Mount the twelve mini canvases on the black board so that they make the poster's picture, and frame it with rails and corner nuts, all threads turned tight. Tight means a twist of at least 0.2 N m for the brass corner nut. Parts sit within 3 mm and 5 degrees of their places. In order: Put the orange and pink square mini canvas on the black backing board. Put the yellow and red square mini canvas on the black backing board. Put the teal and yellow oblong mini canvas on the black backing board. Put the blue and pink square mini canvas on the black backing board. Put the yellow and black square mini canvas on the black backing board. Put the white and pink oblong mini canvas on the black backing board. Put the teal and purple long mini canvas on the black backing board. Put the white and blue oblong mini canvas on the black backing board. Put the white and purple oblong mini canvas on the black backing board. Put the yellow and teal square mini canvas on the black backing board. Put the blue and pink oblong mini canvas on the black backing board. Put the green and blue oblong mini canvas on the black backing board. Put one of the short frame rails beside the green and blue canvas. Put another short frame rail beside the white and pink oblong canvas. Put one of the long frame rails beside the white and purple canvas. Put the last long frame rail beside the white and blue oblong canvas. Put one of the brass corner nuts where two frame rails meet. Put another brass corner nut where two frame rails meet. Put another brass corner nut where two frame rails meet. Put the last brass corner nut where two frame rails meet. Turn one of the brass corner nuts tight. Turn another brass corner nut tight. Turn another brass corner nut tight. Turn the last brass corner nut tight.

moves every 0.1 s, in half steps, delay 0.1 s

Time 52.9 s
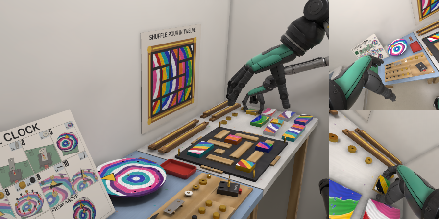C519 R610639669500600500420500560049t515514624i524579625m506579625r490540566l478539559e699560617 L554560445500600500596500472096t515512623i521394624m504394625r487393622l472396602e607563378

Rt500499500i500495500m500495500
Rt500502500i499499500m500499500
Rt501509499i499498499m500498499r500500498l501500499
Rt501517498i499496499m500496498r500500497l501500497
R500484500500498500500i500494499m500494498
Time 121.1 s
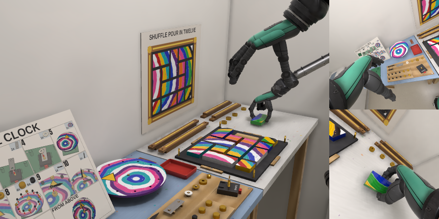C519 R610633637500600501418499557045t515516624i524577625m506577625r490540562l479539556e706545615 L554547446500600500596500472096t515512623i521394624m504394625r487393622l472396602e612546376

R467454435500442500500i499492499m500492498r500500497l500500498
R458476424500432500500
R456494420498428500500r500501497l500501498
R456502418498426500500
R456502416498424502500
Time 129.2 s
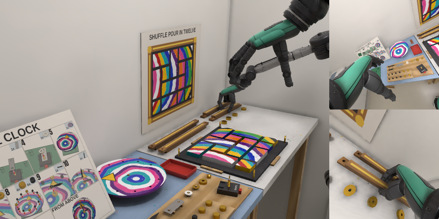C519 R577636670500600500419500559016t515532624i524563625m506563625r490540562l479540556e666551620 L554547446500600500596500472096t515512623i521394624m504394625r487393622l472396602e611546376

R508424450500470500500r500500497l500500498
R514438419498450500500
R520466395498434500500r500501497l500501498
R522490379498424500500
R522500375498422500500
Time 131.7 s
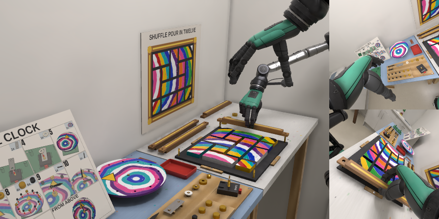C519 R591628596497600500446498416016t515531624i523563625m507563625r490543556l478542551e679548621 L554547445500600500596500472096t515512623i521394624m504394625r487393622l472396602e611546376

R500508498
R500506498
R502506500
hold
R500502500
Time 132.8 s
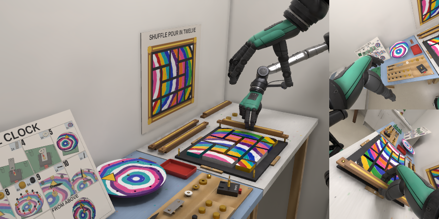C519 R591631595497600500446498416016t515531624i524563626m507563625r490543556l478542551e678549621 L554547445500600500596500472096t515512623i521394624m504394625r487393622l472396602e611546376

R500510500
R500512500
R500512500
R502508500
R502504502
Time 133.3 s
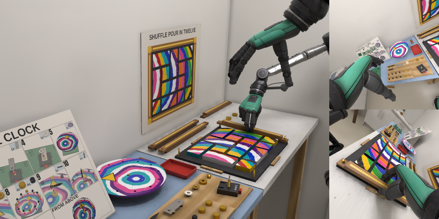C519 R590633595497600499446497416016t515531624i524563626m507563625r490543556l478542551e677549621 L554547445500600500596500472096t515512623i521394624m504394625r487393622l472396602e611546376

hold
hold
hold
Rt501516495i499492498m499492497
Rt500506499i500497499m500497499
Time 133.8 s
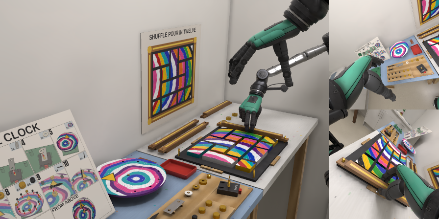C519 R591634595497600499446497416017t515531624i524563626m507563625r490543556l478542551e677549621 L554547445500600500596500472096t515512623i521394624m504394625r487393622l472396602e611546376

R500498500t500499500i500501500m500501500
R500496500t500499500
R500492500t500499500i500502500m500502500
R500490500t500498500i500502500m500502500
R500486500t500497500i500504500m500503500
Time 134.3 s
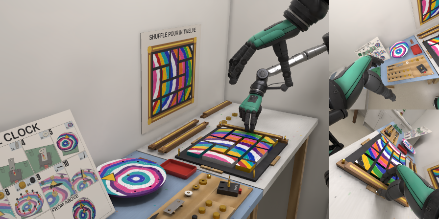C519 R591632595497600499446497416021t515529625i524565626m507565625r490543556l478542551e677549621 L554547445500600500596500472096t515512623i521394624m504394625r487393622l472396602e611546376

R500484500r500499502l500499501
Ri500501500r500498506l501498505
Rr500498504l500499504
Rr500499507l500499503
Rr500499505l501498503
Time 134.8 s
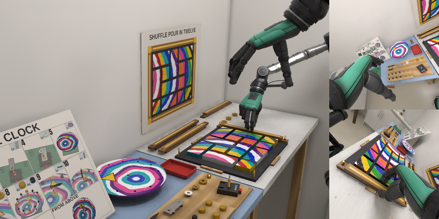C519 R591631595497600499446497416026t515526625i524567626m507567625r490541561l478540555e678549621 L554547445500600500596500472096t515512623i521394624m504394625r487393622l472396602e611546376

R500496502t500499500i500502500m499502500r500499505l501498503
R497484514500508500500t500493500i500507500m499507500r500500502
R494472532500518500500t500487500i500513500m500513500r500500501
R490472555500532500500t500483500i499516500m500516500l500501501
R486482575500544498500t500482500i499518500m500518500
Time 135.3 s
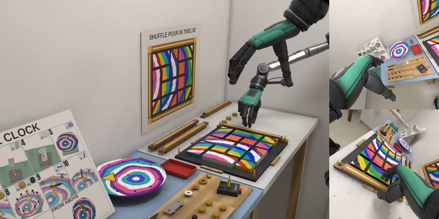C519 R589626601497600499436497423049t515515625i524579626m506579626r490540566l479538558e681548621 L554547445500600500596500472096t515512623i521394624m504394625r487393622l472396602e611546376

R483492591500554498500t500482500i500518500m500518500
R480498601502558498500t500484500i500518500m500518500l500500501
R480500607502560500500t500486499i500510500m500514500
R480500607500562500500i500505499
R480500605500562500500t500496499i500503500
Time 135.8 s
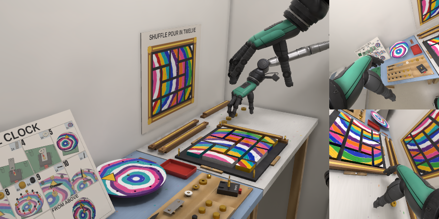C519 R585625627498600500407498464096t515491624i524601626m506604626r490540566l478539559e683547621 L554547445500600500596500472096t515512623i521394624m504394625r487393622l472396602e611546376

R478500605502562498500
R478500607502562498500
R478500607502562500500i500501500e466496503
R478500605502560500500
R478500607502560500500
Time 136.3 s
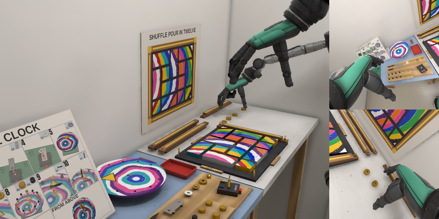C519 R579625654499600500402499518096t515490624i524604625m506604626r490540566l478539559e676547621 L554547445500600500596500472096t515512623i521394624m504394625r487393622l472396602e612546376

R480506605500560498500
R480508599502558498500
R487522569502540500500
R493536538502522500500
R497536516502510500500
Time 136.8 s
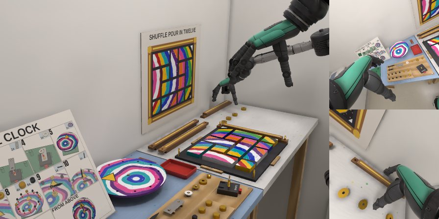C519 R575630674500600499417501556096t515490624i524604625m506604626r490540566l478539559e663550620 L554547445500600500596500472096t515512623i521394624m504394625r487393622l472396602e612546376

R497524508
R500512504502502500500
R500504502
hold
R500500500
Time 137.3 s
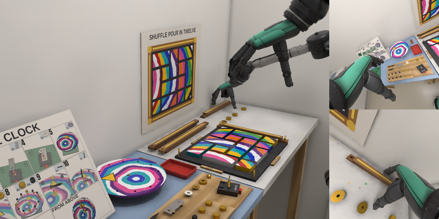C519 R575633675500600500418500558096t515490624i524604625m506604626r490540566l478539559e660552619 L554547445500600500596500472096t515512623i521394624m504394625r487393622l472396602e612546376

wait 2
R500516498
R500530498
R500526500
R500510502
R500502500
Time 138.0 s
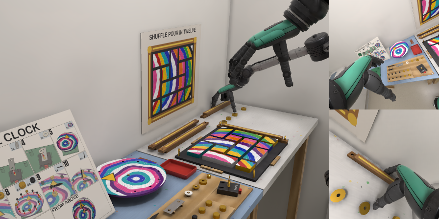C519 R575638675500600500418500558096t515490624i524604625m506604626r490540566l478539559e659554619 L554547445500600500596500472096t515512623i521394624m504394625r487393622l472396602e612546376

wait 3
Rt500505501m500498500
Rt500510501m500493500
Rt500513500m500489499
Rt500511500m500489500
Rt500510500m500489500
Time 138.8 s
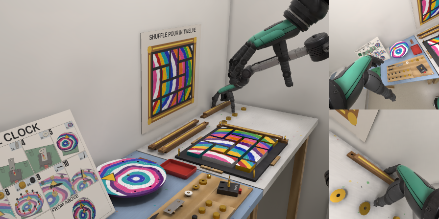C519 R575638675500600500418500557084t515501625i524604625m506596625r490540566l478539559e659554619 L554547445500600500596500472096t515512623i521394624m504394625r487393622l472396602e612546376

Rt500512500m500488500
Rt500513500m500488500
Rt500512500m500488500
Rt500503500m500489500
Rt500502500m500500499
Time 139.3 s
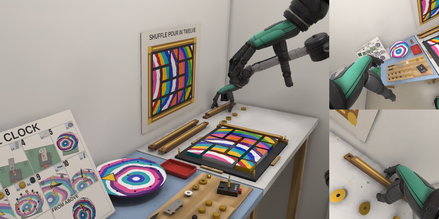C519 R575638675500600500418500557059t515518625i524604625m506580626r490540566l478539559e659554619 L554547445500600500596500472096t515512623i521394624m504394625r487393622l472396602e612546376

Rt500501500m500503500
Rm500505500
Rt500502500
Rt500500499i500499501m500498500
Rt501506499i500495502m500494499r500500499l501501499
Rt500501500i500496500m500495500r500500501l501500500
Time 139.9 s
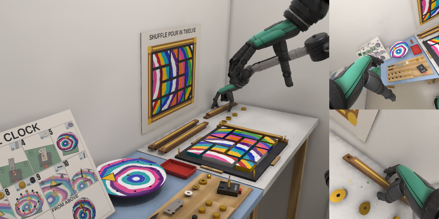C519 R575638675500600500418500557057t515519624i524603625m506580625r490540566l478539559e659554619 L554547445500600500596500472096t515512623i521394624m504394625r487393622l472396602e612546376

Ri500491500m500495500r500500501
Ri500490499m500497500r500500501l500500501
Ri500489500m500499500
Ri500488500m500501500
Ri500487500
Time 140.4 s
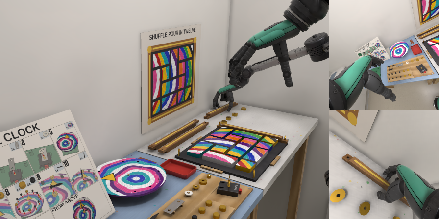C519 R575638675500600500418500557046t515521625i524589625m506575625r490540567l479539560e659554619 L554547445500600500596500472096t515512623i521394624m504394625r487393622l472396602e612546376

Ri500489500
Rt500501500i500500499m500498500
Rt501510498i500499500m500493499r500500498l500500498
Rt500500499i500497500m500498500r500500499l501500500
Rt500498500m500499500
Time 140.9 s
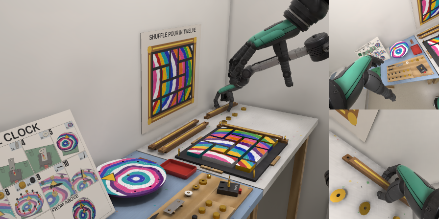C519 R575638675500600500418500557036t515525624i524579625m506572625r490540566l478539559e659554619 L554547445500600500596500472096t515512623i521394624m504394625r487393622l472396602e612546376

Ri500495500r500500501l500500501
hold
hold
hold
Rt500502500i500498500m500497500
Rt500505500i500495500m500495500
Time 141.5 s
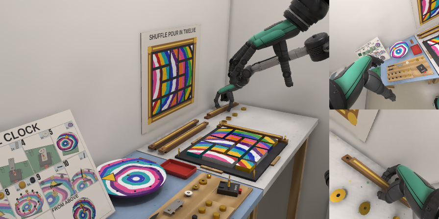C519 R575638675500600500418500557037t515521624i524573625m506572625r490540566l478539560e659554619 L554547445500600500596500472096t515512623i521394624m504394625r487393622l472396602e612546376

hold
Rt500504500i500495500m500495500
Rt500504500i500495500m500495500
Rt500504500i500495500m500495500
Rt500504500i500495500m500495500
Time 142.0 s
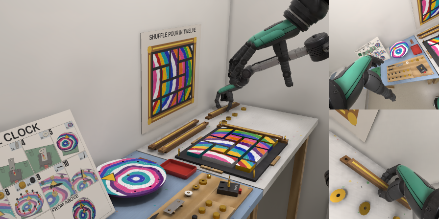C519 R575638675500600500418500557023t515528624i524566625m506565625r490540566l478539560e659554619 L554547445500600500596500472096t515512623i521394624m504394625r487393622l472396602e612546376

Rt500504500i500495500m500495500
Rt500499500i500499500m500499500
Rt500508498i499497499m500497498r500500499l501500499
Rt501516495i499493497m500494496r500500497l501500497
Rt502522493i499490497m500491496
R500494500r500500497
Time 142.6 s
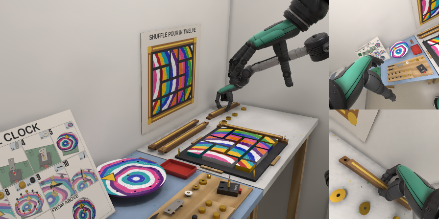C519 R575638675500600500418500557017t515530624i524563625m507562625r490540564l479539557e659554619 L554547445500600500596500472096t515512623i521394624m504394625r487393622l472396602e612546376

R498468498i498490497m499490496r500500497l501500497
R497438492500498500500
R493424465500488500500r500500497e537458511
R485430431500478500500r500500497l500500498
R478454396500468500500
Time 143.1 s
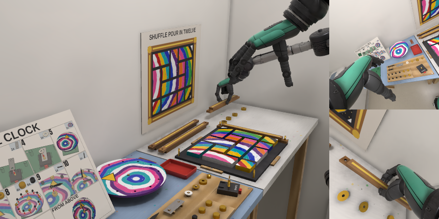C519 R573624668500600500414499551017t515531624i523563625m506562625r490540560l479539554e665547621 L554547445500600500596500472096t515512623i521394624m504394625r487393622l472396602e612545376

R474482374498462498500
R473498363498460498500r500501498l500501498
R471500363498458500500
R473500363498458500500
R473498363498458500500e486494499
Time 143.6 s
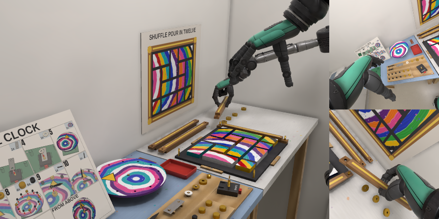C519 R566622635500600501402500519017t515531624i523563625m506562625r490541557l479540552e669546621 L554547445500600500596500472096t515512623i521394624m504394625r487393622l472396602e612545376

R473500363498458500500r500501499l500501499e474492498 Le496506502
R471498363498458500500
R473500363498458500500
R470498365500458500500r499502499l500501500
R472500365500460500500
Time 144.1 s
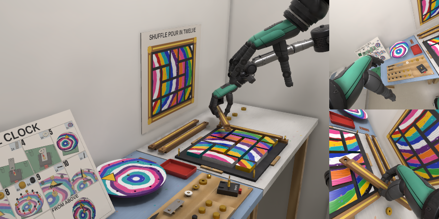C519 R559622601500600501402501482017t515531624i523563625m506562625r490542556l478541551e661546620 L554547445500600500596500472096t515512623i521394624m504394625r487393622l472396602e611546376

R472498365498460500500e435498483
R474500366498460500500e431498479
R472498365500458500500e430500474
R472500365500458500500e426508468
R472498367500460500500e425508462
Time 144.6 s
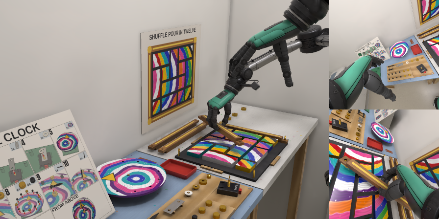C519 R552622566500600502415501448017t515531624i523563625m506562625r490543556l478542551e643546614 L554547445500600500596500472096t515512623i521394624m504394625r487393622l472396602e612546376

R472498367498460502500e421510454
R472498365498460502500e422514446
R472498367500460502500e423518438
R474500374500462500500e427520432
R481516406500472500500e444524441
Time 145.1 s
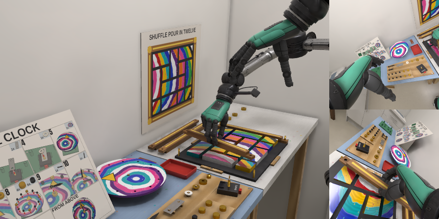C519 R545622533500600502438501421017t515531624i523563625m506562625r490543556l478542551e623550599 L554547445500600500596500472096t515512623i521394624m504394625r487393622l472396602e611546376

R488530443500482502500e469524461
R496524478
R500510496
hold
hold
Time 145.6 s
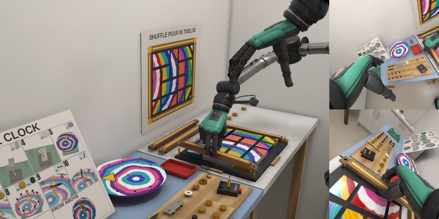C519 R543627525499600502445501417017t515531624i523563625m506562625r490543556l478542551e619553594 L554547446500600500596500472096t515512623i521394624m504394625r487393622l472396602e611546376

R500500500
hold
hold
hold
R500502500498492498500
R500506498496486498500
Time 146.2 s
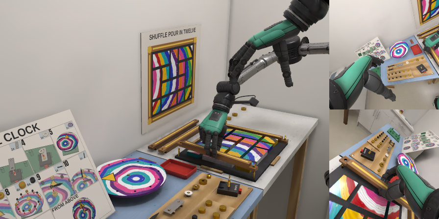C519 R543627525499600502445501416017t515531624i523563625m506562625r490543556l478542551e619554594 L554547445500600500596500472096t515512623i521394624m504394625r487393622l472396602e611546376

R498506498498488498500
hold
hold
R502500500
hold
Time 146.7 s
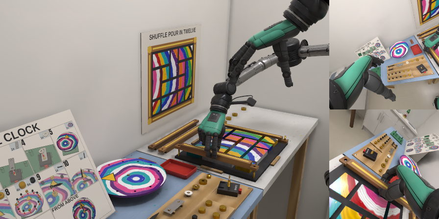C519 R543628525501600501451501413017t515531624i523563625m506562625r490543556l478542551e618556593 L554547445500600500596500472096t515512623i521394624m504394625r487393622l472396602e611546376

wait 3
R502498500
R502502500500500502500t501520494i499490497m500491497
R502506500
R502508500
R500506500
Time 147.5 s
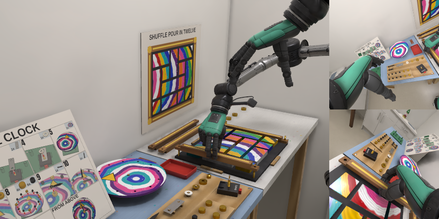C519 R543629525500600500451500413017t515531624i523563625m507562625r490543556l478542551e619557593 L554547445500600500596500472096t515512623i521394624m504394625r487393622l472396602e611546376

R500504500
R500502500
R500502500
hold
hold
R502504500502502504500
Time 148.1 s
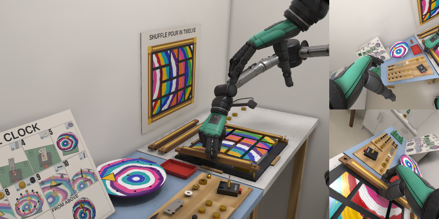C519 R543630525500600500451500413017t515531624i523563625m507562626r490543556l478542551e619557593 L554547445500600500596500472096t515512623i521394624m504394625r487393622l472396602e611546376

R502504498504502506500
hold
R500506500502500502500
hold
hold
